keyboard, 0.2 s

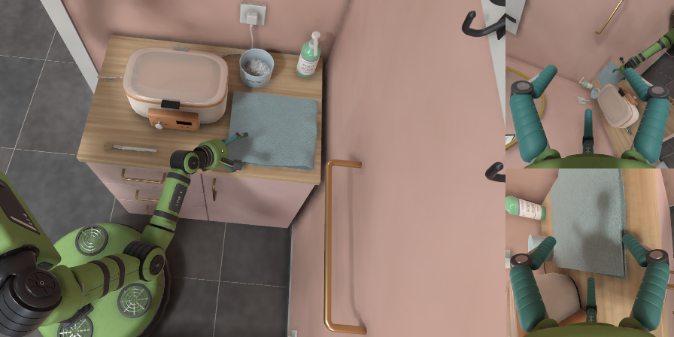R 26 1118 529, 65 57 50, 30 41 -86, 102. L -419 575 559, 94 28 -21, -31 38 -87, 102. Camera 1396, 6 92 38, 100 -7 0

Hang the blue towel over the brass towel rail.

R> a1 f5 s1 x13
